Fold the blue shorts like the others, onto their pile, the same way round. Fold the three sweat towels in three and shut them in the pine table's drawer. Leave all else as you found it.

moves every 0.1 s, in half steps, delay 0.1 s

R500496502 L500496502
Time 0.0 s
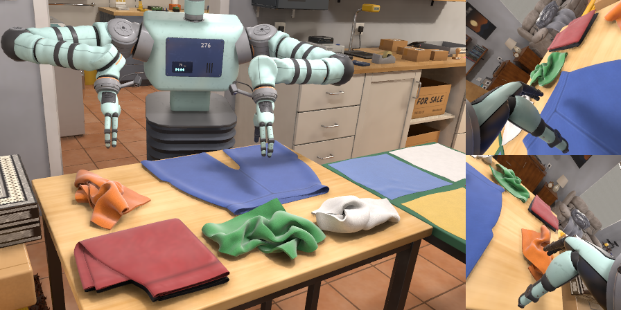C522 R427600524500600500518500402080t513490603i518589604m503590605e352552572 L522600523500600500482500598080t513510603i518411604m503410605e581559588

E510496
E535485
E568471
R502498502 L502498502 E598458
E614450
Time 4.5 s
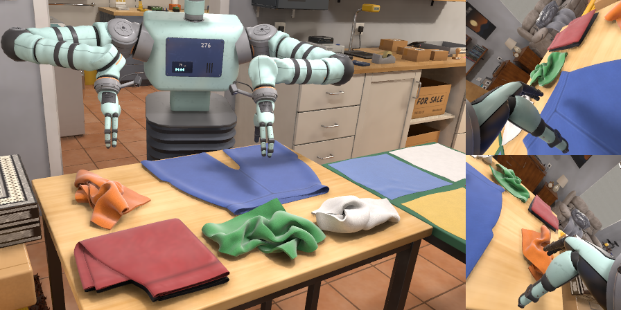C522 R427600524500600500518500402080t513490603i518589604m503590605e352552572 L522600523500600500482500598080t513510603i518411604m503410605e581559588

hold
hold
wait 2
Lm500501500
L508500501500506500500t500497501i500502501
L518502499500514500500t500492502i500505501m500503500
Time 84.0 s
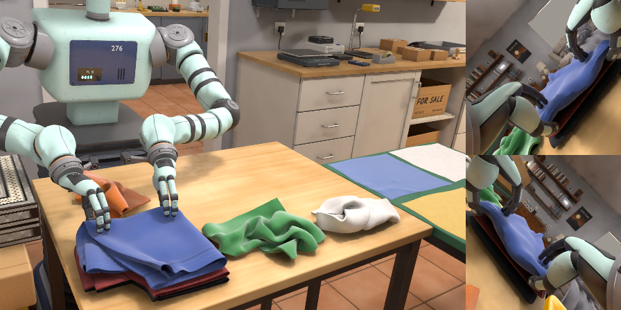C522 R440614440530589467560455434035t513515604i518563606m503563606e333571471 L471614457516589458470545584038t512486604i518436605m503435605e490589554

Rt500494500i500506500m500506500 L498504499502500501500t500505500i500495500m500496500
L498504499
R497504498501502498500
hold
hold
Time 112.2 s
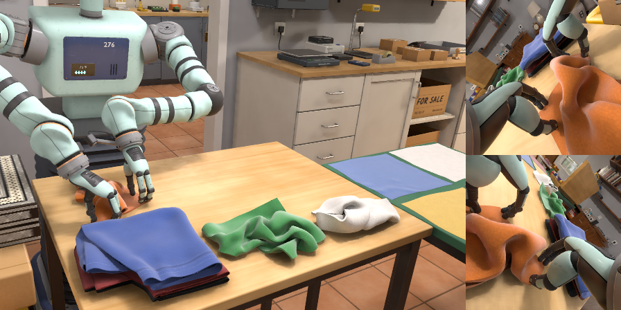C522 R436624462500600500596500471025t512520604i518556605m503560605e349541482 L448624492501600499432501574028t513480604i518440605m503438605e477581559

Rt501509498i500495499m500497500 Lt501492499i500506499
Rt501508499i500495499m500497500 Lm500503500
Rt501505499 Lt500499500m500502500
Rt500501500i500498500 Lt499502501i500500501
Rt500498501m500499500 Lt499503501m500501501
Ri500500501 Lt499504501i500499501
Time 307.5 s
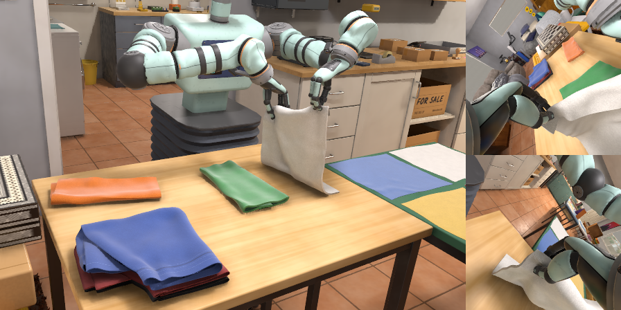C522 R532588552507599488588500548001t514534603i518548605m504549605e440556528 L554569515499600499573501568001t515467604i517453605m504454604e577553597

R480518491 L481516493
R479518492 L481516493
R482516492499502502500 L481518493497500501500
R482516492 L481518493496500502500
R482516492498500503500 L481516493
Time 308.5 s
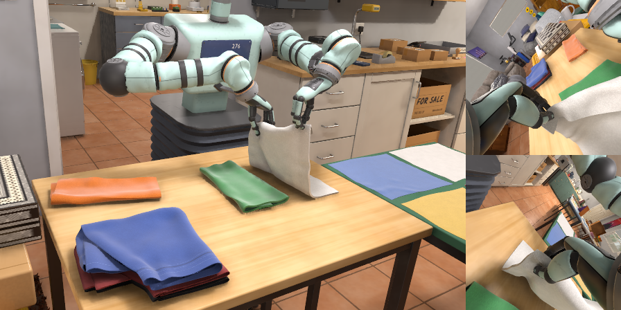C522 R522599546505599486588502548001t514534603i518548605m504549605e430561530 L544580509498600498573503568001t515467603i517453605m504454604e570557594

hold
hold
R501496503
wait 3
R502496504 L501494505
hold
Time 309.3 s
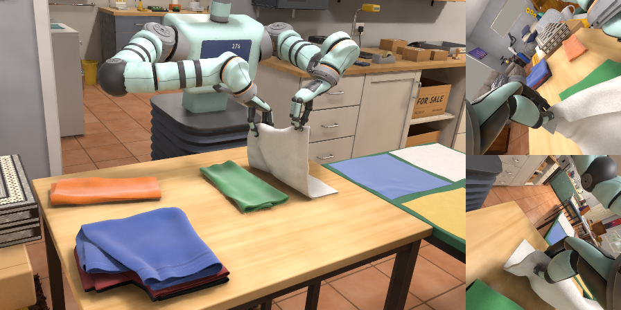C522 R522599546504599486588503548001t514534603i518548605m504549605e429561530 L544580509498600497573504568001t515467603i517453605m504454604e570558594

hold
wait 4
R502500504502500497500 L507500509504500498500
R504502505502500492500 L513504513506500494500
R508504507504498489500 L520506514507500492500
R511506509507498488500 L525508517509500489500
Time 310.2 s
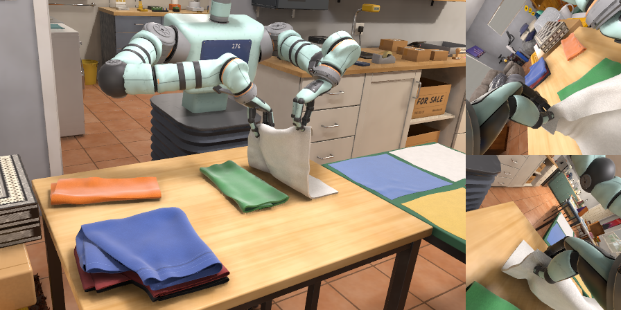C522 R523600546507599488588500548001t514534603i518548605m504549605e428563530 L545581510500600499573501568001t515467604i517453605m504454604e570557594

R511506509507498488500 L527508518509500489500
R511506509505498487500 L527510521511500490500
R513506510504498489500 L527510521511500490500
R515504511506498490500 L526510520508500491500
R513504513506498490500 L526510520507500492500
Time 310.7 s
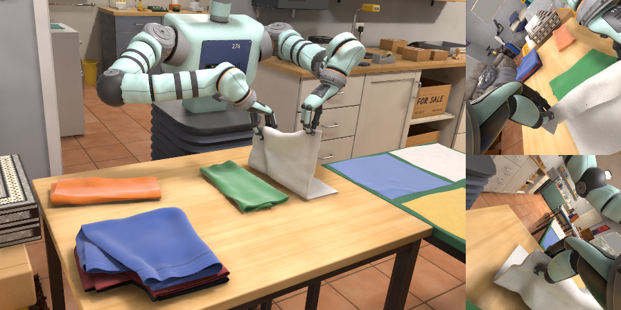C522 R526602548518598494586487549001t514535603i518548605m504549605e427569532 L553584514509599508573488567001t515467604i517453605m504454604e572557595

R513504513503498490500 L528510519507500492500
R515504511503498490500 L527510518507500492500
R515504511505500491500 L524510519507500492500
R513504510505500491500 L526512520507500492500
R513504510505498491500 L526514520507500492500
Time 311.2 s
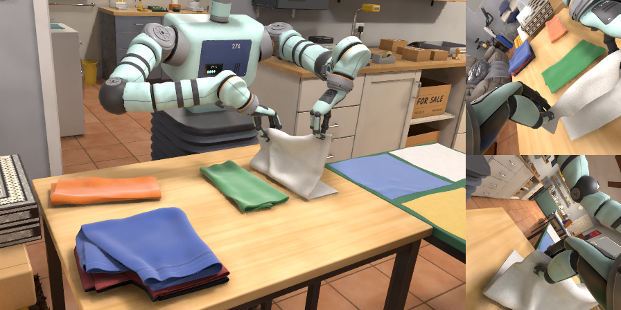C522 R530604551527596499584477549001t514535603i518548605m504549605e428575533 L560588519516598515572478566001t515467604i517453605m504454604e575558596

R513506510503498490500 L522516518507500492500
R511508509503498490500 L520516517507500492500
R511508509504498493500 L523516516507500492500
R511508509504500493500 L523518516507500492500
R510508511505500491500 L520520517507500492500
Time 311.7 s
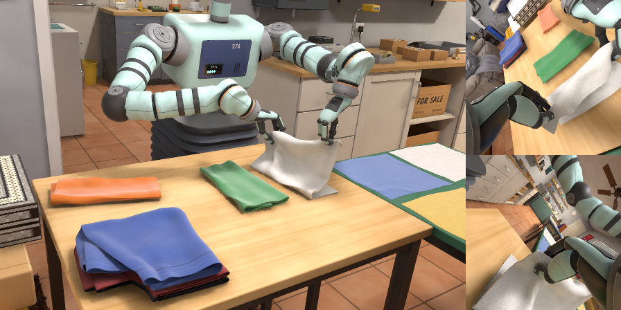C522 R534606553534594504581469550001t514535603i518549605m504549605e429581535 L567593523523595521570469564001t515467604i517453605m504454604e577560598

R508508510505498491500 L520522517506500494500
R508508507502498492500 L519520516504500493500
R508508507502500492500 L515516514504500493500
R508506507503500495500 L510512511505500496500
R504504505 L507510509
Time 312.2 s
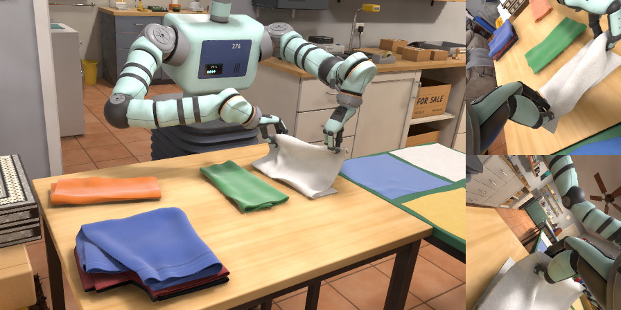C522 R536609555541591507578461549001t514535603i518549605m504549605e429586538 L572599526529592526568461563001t515467604i517453605m504454604e579562599

R502500504501500498500 L503504506501500498500
hold
hold
hold
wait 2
R502498504 L502502504
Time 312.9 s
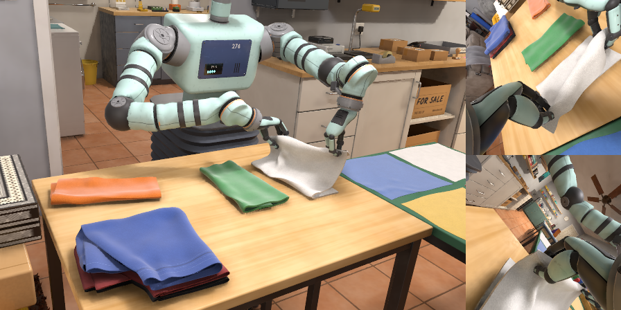C522 R537610555543590509577459549001t514535603i518549605m504549605e430588539 L573601527530591527567459562001t515467604i517453605m504454604e579563599

R507502509 L508506507
R510504511 L510512511
R513506510 L512514512
R515506511 L512516512
R515506511499500502500 L512516512
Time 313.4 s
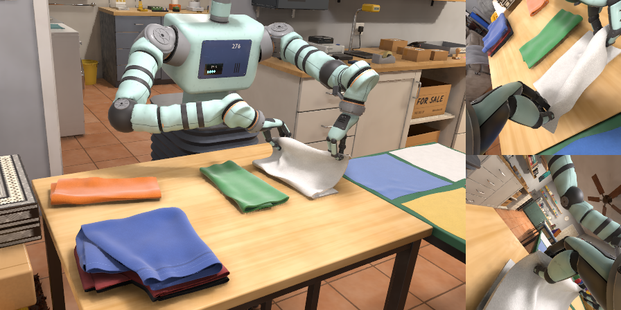C522 R540612557542590509577459549001t514535603i518549605m504549605e432589539 L576605528530591527567459562001t515467604i517453605m504454604e580565600

R513508510 L512516512499500502500
R513508510496500502500 L512518512498500503500
R513508510 L510516511496500502500
R509506508499500502500 L509512508
R507504509499500502500 L508510507499500502500
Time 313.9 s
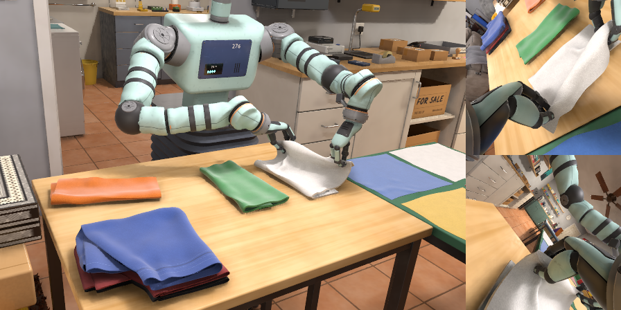C522 R543615559541591507578461549001t514535603i518549605m504549605e436590540 L579610530529592526568462563001t515467604i517453605m504454604e583569604

R505502508499500502500 L503506506
L501502505
hold
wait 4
R497498501 L498496503
hold
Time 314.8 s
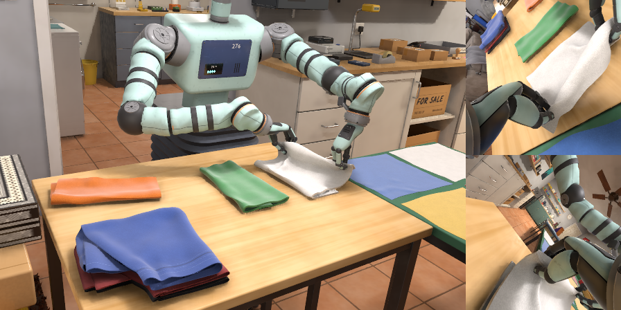C522 R544616559540591507578462549001t514535603i518549605m504549605e437590540 L580612531528593526568462563001t515467604i517453605m504454604e584570604

L499496502
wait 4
Rt501512496i499490497
R501496503t500508497i499492497m500496498
Rt500507498i499493498
R499494502t500504498i500495498m500498499
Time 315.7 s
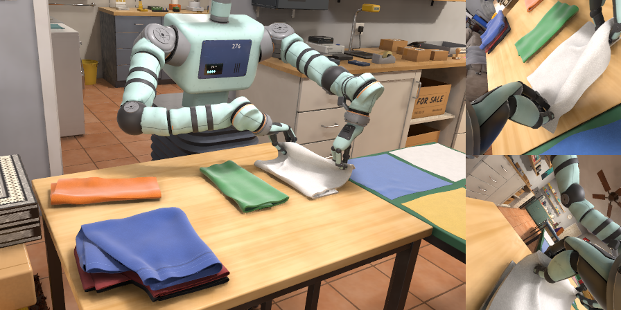C522 R544616559540591507578462549001t514535603i517549605m504549605e437590540 L580612530528593526568462563001t515467604i517453605m504454604e584570604

Rt499498500i500499499m500500499
Rt499493501i500502500m500502500 L498496503
Rt499493501i500503500m500502500
Rt499494501m500502500
Ri500503500m500502500
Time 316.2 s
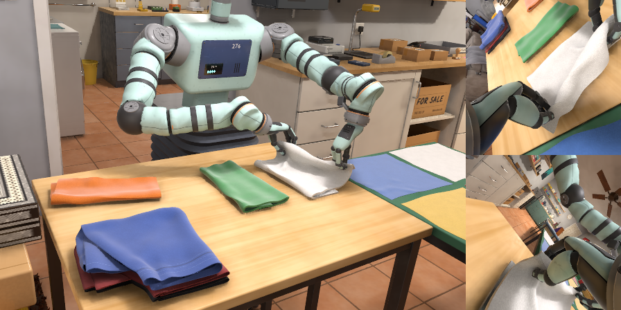C522 R544616559540591507578462549010t513528604i517551605m503551605e437590540 L580612530528593526568462563001t515467604i517453605m504454604e584570604

R501496503t500496500i500503500m500503500
hold
hold
Rt500498500i500502500m500503500
Rt500497500i500503500m500504500
Ri500503500
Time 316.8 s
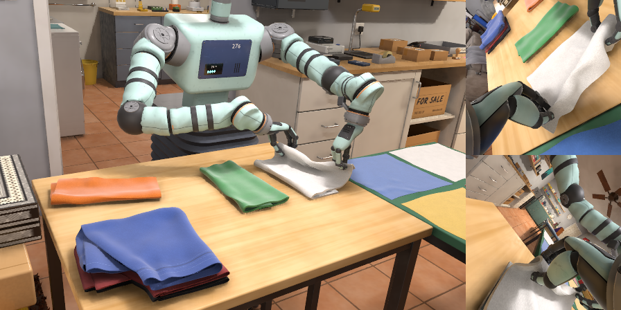C522 R544616559540591507578462549018t512523604i518555605m503555605e437590540 L580612530528593526568462563001t515467604i517453605m504454604e584570604

R499494502
Rt500498500i500503500m500502500
R500496504t501497500i500503500m500503500
Ri500503500
hold
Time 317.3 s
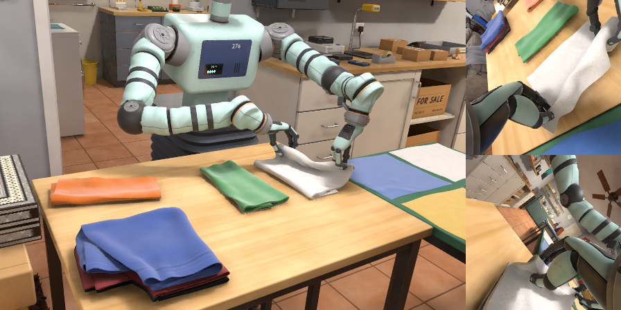C522 R544615559540591507578462549026t512520604i518559605m503559605e437590540 L580612530528593526568462563001t515467604i517453605m504454604e584570604

R499496502t500497500i500502500m500502500
Rt500496500i500503500m500503500
hold
R501496503
Rt500498500i500502500m500502500
Rt500497500i500503500m500503500
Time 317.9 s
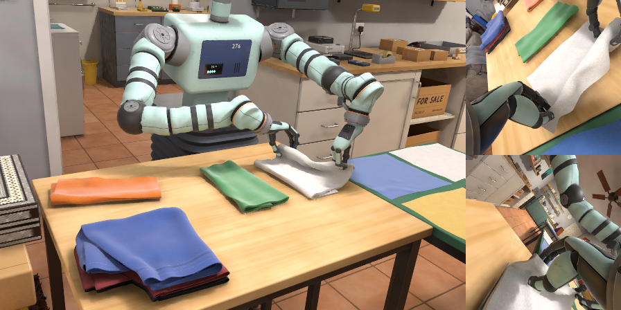C522 R544615559540591507578462549035t513515604i518563605m503563605e437590539 L580612530528593526568462563001t515467604i517453605m504454604e584570604

R499496502i500503500
hold
Rt500498500i500502500m500502500
R501496503t500496500i500503500m500503500
Ri500503500m500503500
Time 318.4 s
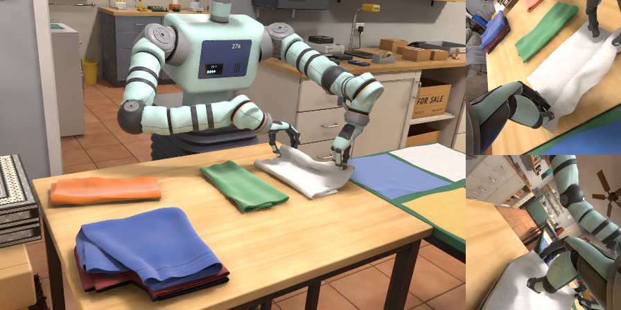C522 R544615559540591507578462549042t513512604i518567605m503567605e437590539 L580612530528593526568462563001t515467604i517453605m504454604e584570604

R499496502
Ri500502500m500502500
R498496503t500497500i500504500m500504500
R500496504i500503500m500503500
R501496503
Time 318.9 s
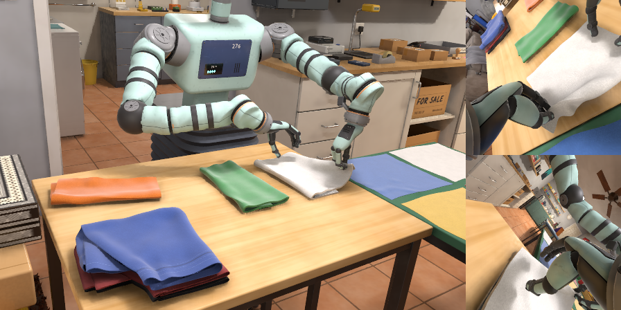C522 R544615559540591507578462549051t513508604i518571605m503571605e437590539 L580612530528593526568462563001t515467604i517453605m504454604e584570604

Rt500498500i500501500m500501500
R499496502t500496500i500503500m500503500
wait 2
R501496503i500501500
hold
Rt500499500i500501500m500502500
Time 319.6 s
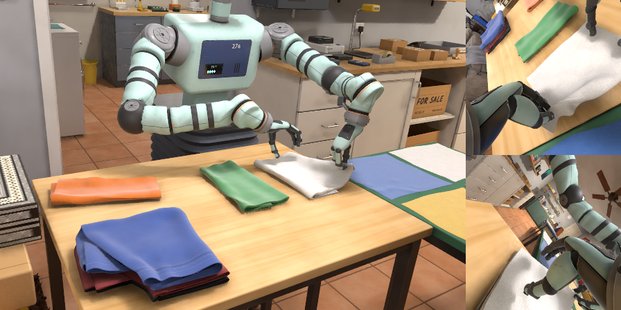C522 R544614559540591507578462549059t512503604i518575605m503575605e438590539 L580612530528593526568462563001t515467604i517453605m504454604e584570604

Rt500497500i500503500m500504500
R498496503i500503500
hold
R499496502
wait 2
L503506506496500502500
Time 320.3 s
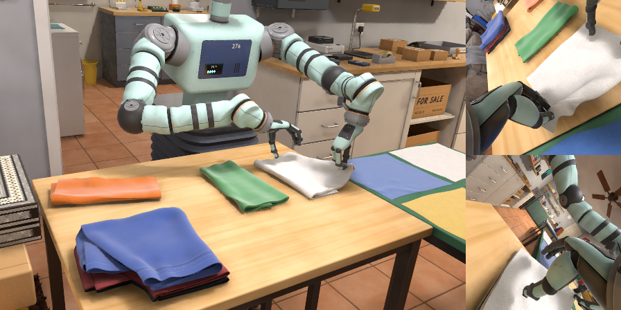C522 R544614559540591507578462549065t512501604i518578605m503579605e438589539 L580612530528593526568462563001t515467604i517453605m504454604e584570604

L508514510494500506500
L513520513492500509500
L515522514489500510500
L515520511489500510500
L511518509491500511500
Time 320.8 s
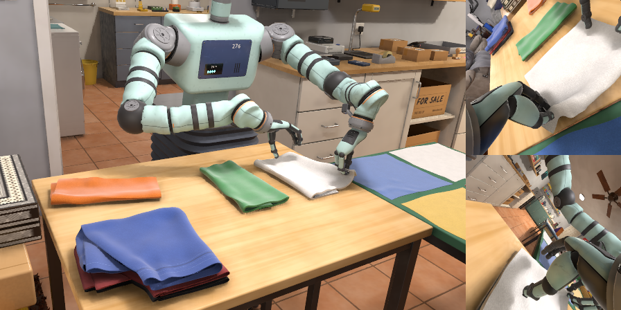C522 R544614559540591507578462549065t512501604i518578605m503579605e438589539 L583617532521596519570471565001t515467604i517453605m504454604e587575609

L507516509491500511500
L505510508490500508500
L504504505494500506500
L501504505497500505500
hold
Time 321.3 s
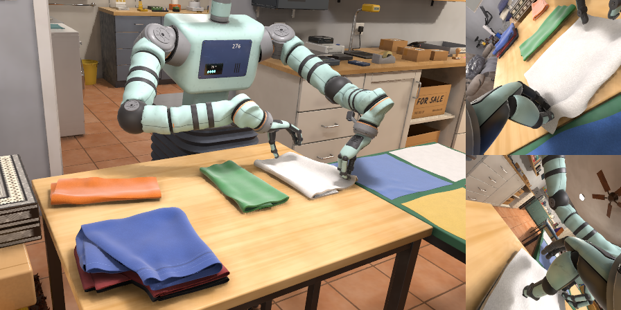C522 R544614559540591507578462549065t512501604i518578605m503579605e438589539 L584621533513598512572482567001t515467604i517453605m504454604e589580613

hold
L499496502
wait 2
Lt499491496i500507497m500502499
Lt499499499i500501499m500498500
Lt498506501i500496501m500494501
Lt498507501i500495501
Lt498507501i500495501m500496501
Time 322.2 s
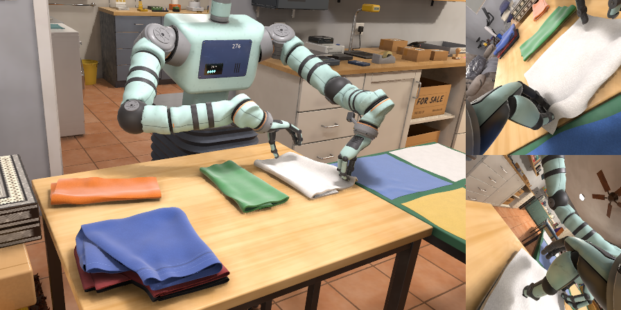C522 R544614559540591507578462549065t512501604i518578605m503579605e438589539 L584621533513598512572483567007t514470604i518451605m504450605e589580614

Li500497500m500498500
L498494503t500504500i500496500m500496500
hold
Li500498500
Lt500502500i500498500m500498500
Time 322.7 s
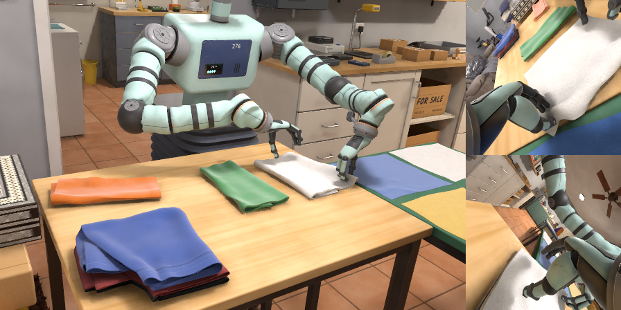C522 R544614559540591507578462549065t512501604i518578605m503579605e438589539 L584621533513598512572483567020t513477604i518444606m504444605e590580614

Lt500503500i500497500m500497500
L499496502t500503500
hold
Lt500502500i500498500m500498500
Lt500504500i500496500m500496500
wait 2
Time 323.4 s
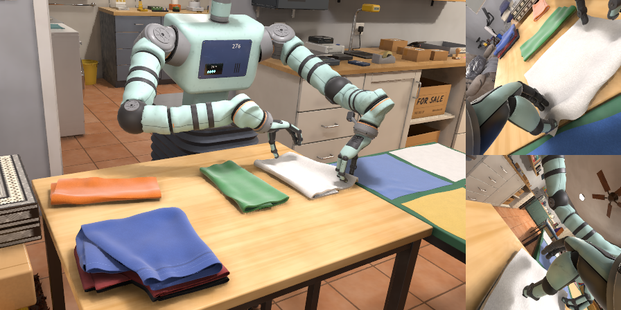C522 R544614559540591507578462549065t512501604i518578605m503579605e438589539 L584621533513598512572483567028t513481604i518440606m504440605e589580614

Lt500502500i500498500m500498500
Lt500504500i500497500m500496500
Lm500497500
hold
hold
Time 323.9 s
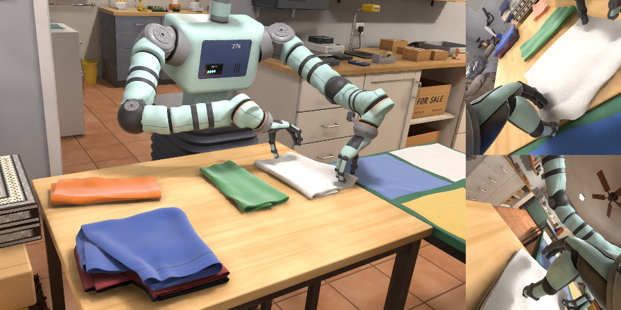C522 R544614559540591507578462549065t512501604i518578605m503579605e438589539 L584621533513598512572483567039t512486604i518435606m504435605e589580614

hold
R501494503500502504500t500501500i500499500m500499500 L498486503497500501500i500499500
R501490503498502508500t500503500i500497500m500497500 L498478503496502502500t500501500m500499500
R502486504497502512500t500505500m500499500 L496472502495504504500i500499500
R502484504495502516500t501510500i500494500m500497500 L493468500495504504500t500501500i500499500m500499500
R504486505496502519500t500503500i500497500m500496500 L490468501496504507500
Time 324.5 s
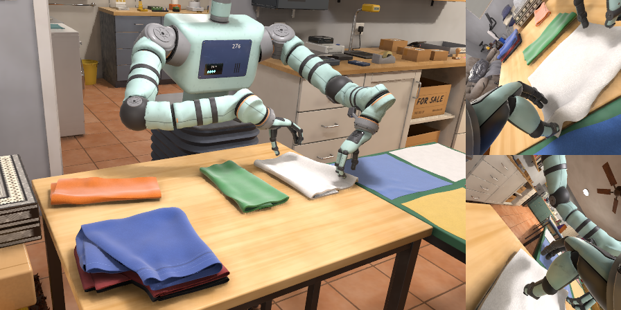C522 R545612560533594505582469549060t513504604i518575605m503577605e440586537 L584617533511599509574486566040t512487604i518434606m504434605e590580614

R507488504496502519500t500505500i500496500m500497500 L486472501496506507500
R508490507498502520500t500499500i500499500 L479478497494508506500
R509490508498504520500t500502500i500498500 L471480494493508508500
R510492506498504520500t500508500i500495500m500497500 L469484493495508509500
R510494506498502520500t500503500i500496500m500495500 L471490494496508507500
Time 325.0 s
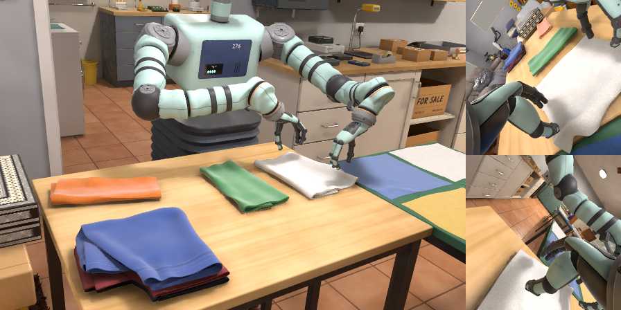C522 R546611560516599501587486547051t513509604i518571605m503574605e448578534 L578611532505600503579494561041t512487604i518434606m504434605e590579614

R508498507499500518500m500495500 L473498495494506506500
R504502505498500515500t500501500i500499500m500499500 L478504498495504504500
R502504504498502511500t500507500i500496500m500499500 L484504500498504503500
R501504503498500508500t500501500i500499500 L488504500498504503500
Rt500498500m500497500 L493500500
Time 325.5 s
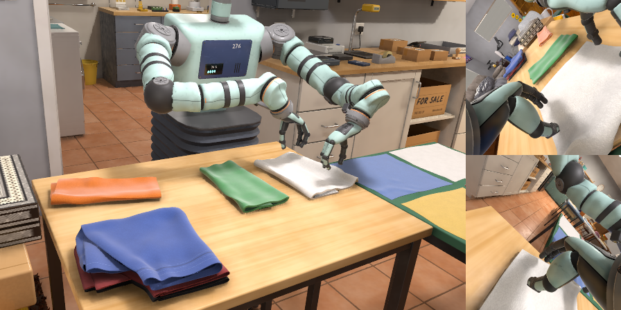C522 R548612561501600500589499546040t513515604i518566605m503570605e456572533 L572612530500600500582500557041t512487604i518434606m504434605e588580613

hold
hold
hold
R504498493t500499500i500501500 L498498499t500501500i500499500m500499500
R509500484499500502500t500499500m500501500 L496500495499500502500t500502500
R514504476i500501500 L495504492i500499500m500499500
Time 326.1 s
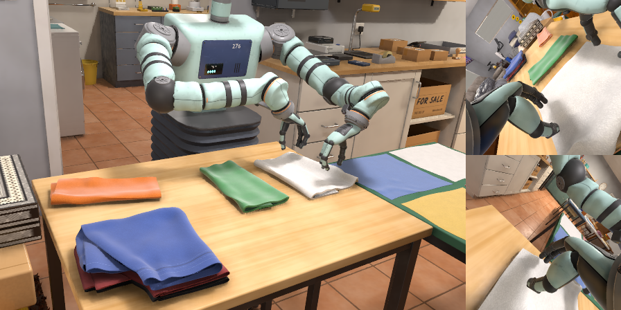C522 R548612561500600500588500547042t513512604i518567605m503567605e457572533 L572612530500600500582500557041t512488604i518434606m504433605e587581612

R516508472498500503500t500498500i500501500 L495506492499500502500i500498500m500498500
R515510474498498503500i500501500m500501500 L497510494496502502500
R513512478t500498500i500502500m500501500 L496512495496502502500t501501500
R510514483496500502500m500501500 L498514496498500503500
R507514488496500502500m500501500 L497514498t500501500i500499500m500499500
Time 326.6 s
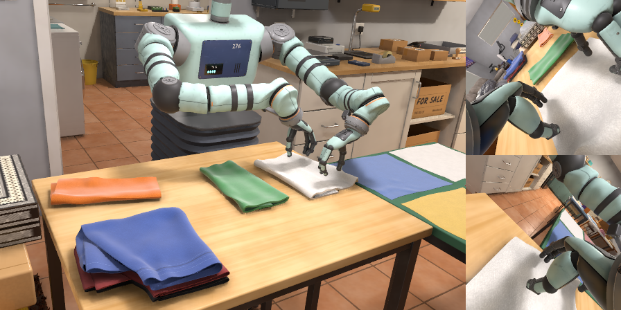C522 R553615553497600499588503548045t513510604i518568605m503568605e462572535 L571615527497600498583503556045t512489604i518432606m504431605e585581610

R503516495 L497518501499502502500t500501500
R500520500499500502500 L499520502
R499522502 L499520502
R499522502 L498520503
R499518502 L498516503
